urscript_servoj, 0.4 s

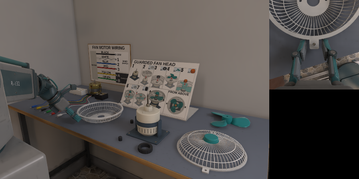R joints -44 76 22 22 -35 -61 73, 532 301 40, 56 -16 -81, -27 -96 0, 36. Torso joints 678. Base. Camera 0 -428 412, 79 56 -27, 57 -82 -2
servoj([-0.7617, 1.3226, 0.022, 0.022, -0.6177, -1.0615, 1.2689])
rq_move(158)
set_torso([0.678])
set_base([0.000, 0.000, 0.0000])

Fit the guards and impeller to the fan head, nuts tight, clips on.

servoj([-0.7431, 1.2969, 0.026, 0.026, -0.6253, -1.0237, 1.2754])
